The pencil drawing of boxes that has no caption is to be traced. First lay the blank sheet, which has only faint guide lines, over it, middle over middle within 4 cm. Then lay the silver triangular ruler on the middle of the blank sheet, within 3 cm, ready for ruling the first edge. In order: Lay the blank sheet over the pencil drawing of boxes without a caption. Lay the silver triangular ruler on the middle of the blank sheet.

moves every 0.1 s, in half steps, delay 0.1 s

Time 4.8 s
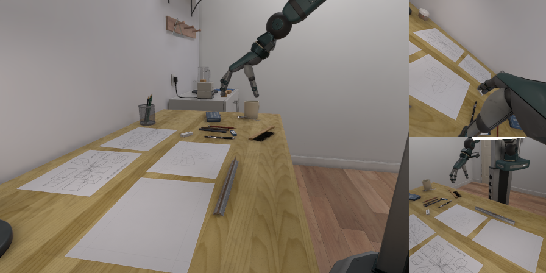C516 R531524464500600500408500539096t515488623i521606624m504606625e626423428

hold
Rm500498500
Ri498500500m500481499
Ri496500500m500456485
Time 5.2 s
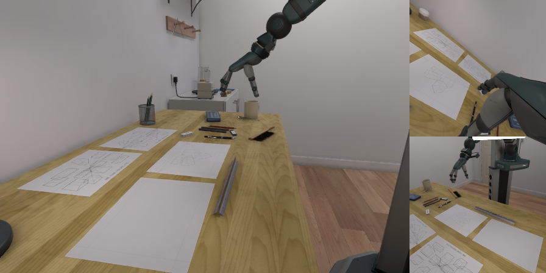C516 R531524464500600500408500539096t515488623i521606624m504604625e626423428

Ri495500500m501445462
Rm502460457
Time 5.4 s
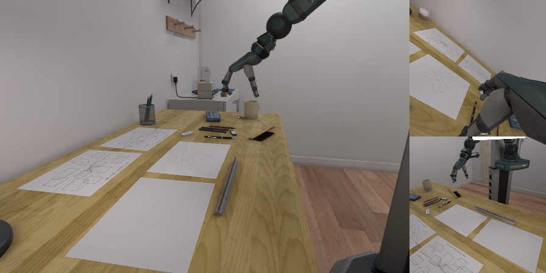C516 R531524464500600500408500539085t515488623i518605624m504571617e626423428

Ri498500500m502483470
hold
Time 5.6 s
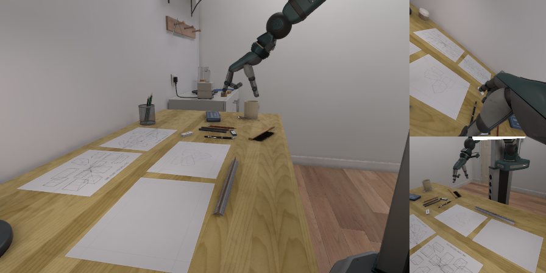C516 R531524464500600500408500539072t515488623i516604624m505545585e626423428

Rm500499494
Rm500500495
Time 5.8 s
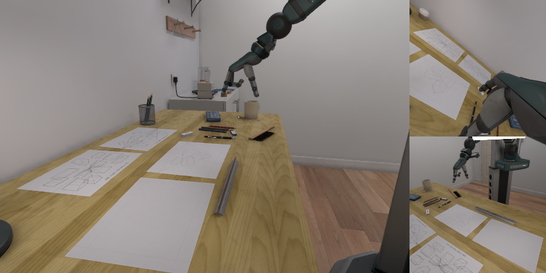C516 R531524464500600500408500539072t515488623i516605624m506543579e626423428

R500504500
R500516500e500518500
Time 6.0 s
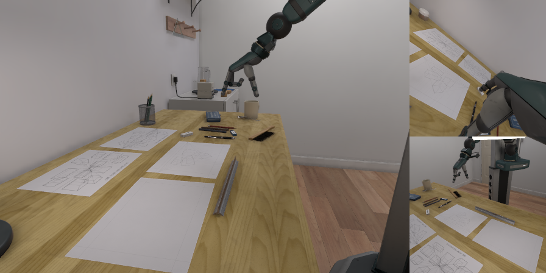C516 R531524464500600500408500539072t515488623i516605624m506543575e626423428

R500534500e500536500
R500546500e500546500
